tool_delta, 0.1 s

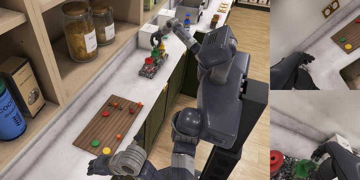R 153 857 1409, 0 100 0, -71 0 70, 26, tips 15 26 124, 24 67 126, 7 68 125, -10 43 56, -22 42 51. L -102 787 387, 0 100 0, 90 0 -44, 96, tips 15 12 123, 21 -106 124, 4 -106 125, -13 -107 122, -28 -104 102. Base. Camera 1047, 0 68 73, 100 0 0

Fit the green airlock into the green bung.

R500500505500500500485t502513497i499491498m499495498r500499500l500500500 L500500500500500500500
